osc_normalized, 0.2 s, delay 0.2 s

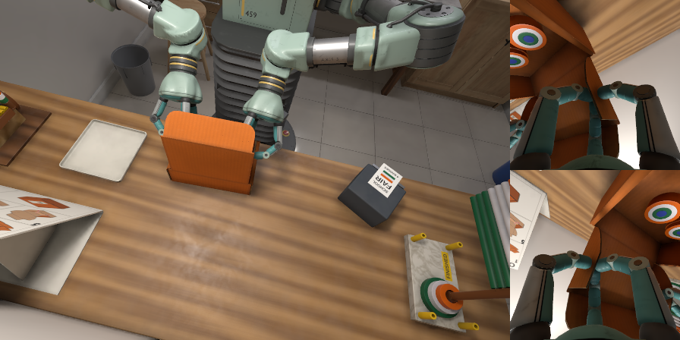R 580 -106 140, 78 11 -62, -14 99 0, 4, tips 0 -14 133, 5 5 133, -8 4 133. L 575 69 139, 79 -5 -62, 7 100 0, 4, tips 0 13 134, 6 -5 132, -8 -4 133. Base. Camera 889 95 633, -50 -1 -87, -21 97 11

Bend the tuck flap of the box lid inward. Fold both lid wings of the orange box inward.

[-0.100, -0.118, 0.096, 0.003, 0.054, 0.251, 0.48, 0.000, -0.083, 0.010, 0.090, 0.043, 0.008, -0.083, 0.047, 0.009, -0.106, 0.111, 0.097, -0.013, 0.041, -0.252, 0.49, 0.000, 0.089, 0.005, 0.086, -0.044, 0.006, -0.079, -0.047, 0.003, 0.000, 0.000, 0.000]
